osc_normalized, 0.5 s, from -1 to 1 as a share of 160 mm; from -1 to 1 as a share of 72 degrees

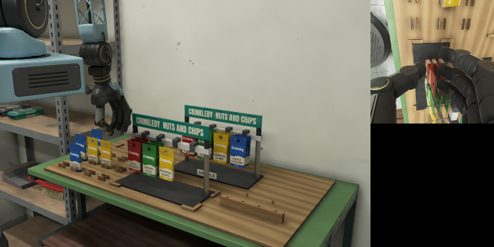R 462 302 226, 23 6 -97, 94 26 23, 18, tips 0 -22 176, 30 19 178, 0 19 178, -30 19 178. Camera -186 -925 614, 60 75 -26, 78 -62 0

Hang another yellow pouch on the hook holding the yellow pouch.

[0.172, 0.660, -0.195, -0.010, 0.021, 0.018, 0.76, 0.000, 0.000, 0.000, 0.000, 0.000, 0.000, 0.000, 0.000, 0.000, 0.000, 0.000, 0.000]
